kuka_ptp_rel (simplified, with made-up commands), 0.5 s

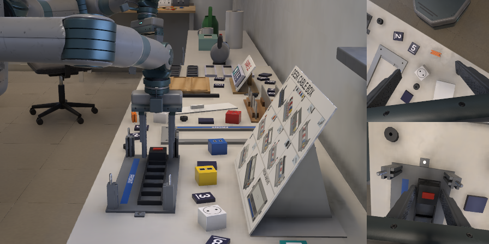R joints 93 16 -105 98 -89 76 -14, 572 -2 31, 0 0 -100, 99 11 0, 58. L joints 68 80 -54 116 -73 94 -97, 456 417 169, -2 -30 -95, -71 67 -20, 128. Torso joints 601. Base. Camera 819 -1407 533, -12 95 -28, 99 13 0

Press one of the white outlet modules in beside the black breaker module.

R: PTP_REL {A1 0.14, A2 -0.01, A3 0.07, A4 0.09, A5 0.11, A6 0.10, A7 0.07}
L: PTP_REL {A1 13.72, A2 -5.15, A3 -15.12, A4 -0.97, A5 -3.09, A6 0.27, A7 9.14}
SET_torso({t1 -1.5})
